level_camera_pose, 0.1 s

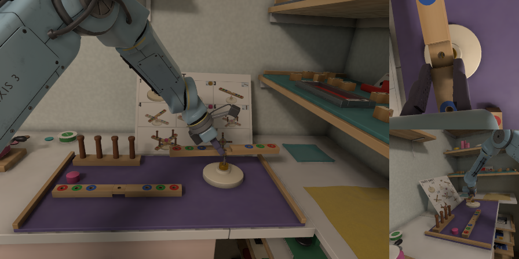R 87 311 627, 59 80 11, 17 1 -99, 29. Camera 418, 2 38 93, 100 -5 0
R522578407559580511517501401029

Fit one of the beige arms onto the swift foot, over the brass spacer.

R522579406559580511517501401018
